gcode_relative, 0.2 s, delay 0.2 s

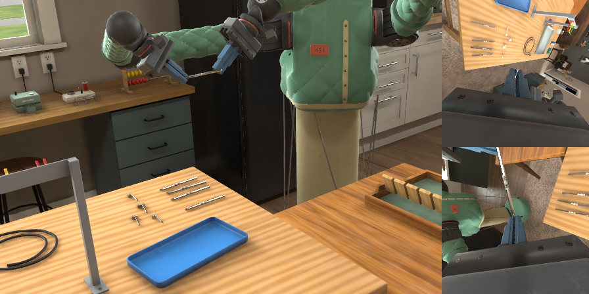R 694 -437 1099, -32 62 -72, 78 -26 -57, 2. L 748 -323 1136, 48 -55 -69, 48 -49 73, 5. Camera 2005 -106 1402, -92 -17 -36, -15 99 -6

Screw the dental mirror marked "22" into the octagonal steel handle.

T1 G91 G1 X0.9 Y-0.7 Z0.2 A1.9 B3.0 C0.7 S12.8
T2 G91 G1 X-0.4 Y0.2 Z-1.1 A-1.7 B-2.3 C-0.8 S0.0
